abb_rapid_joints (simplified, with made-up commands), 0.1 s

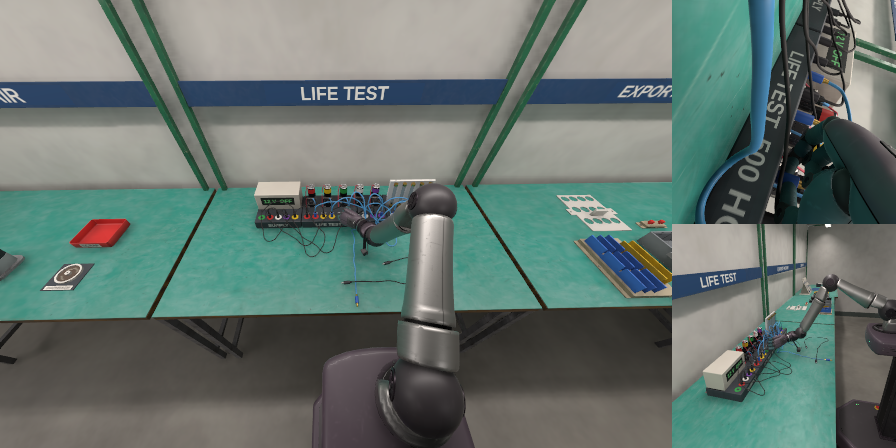R joints 13 69 16 86 -42 -46 -68, 746 69 54, 92 -16 -36, 19 98 5, 0, tips 14 40 105, 18 60 109, 6 45 63, -10 43 55, -22 42 50. Torso joints 698. Base. Camera 20 153 783, 67 -2 -74, -3 -100 0
MoveAbsJ [12.9,68.5,15.6,86.2,-42.2,-46.2,-68.4], v10, fine, tool0;
g_MoveTo 0.0;
Set_thumb [13.5,39.8,105.2];
Set_index [17.9,60.2,108.6];
Set_middle [6.4,44.9,62.6];
Set_ring [-10.2,43.5,55.3];
Set_little [-22.0,41.9,50.3];
Set_torso [698.3];
Set_base [0.0,0.0,0.0];

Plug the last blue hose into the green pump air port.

MoveAbsJ [12.3,67.7,15.5,87.2,-41.2,-45.8,-69.2], v40, fine, tool0;
Set_thumb [19.5,51.8,96.2];
Set_index [21.9,41.2,96.6];
Set_middle [6.4,43.9,66.6];
Set_ring [-10.2,43.5,58.3];
Set_little [-21.0,39.9,52.3];
Set_base [0.2,-0.2,-0.1];
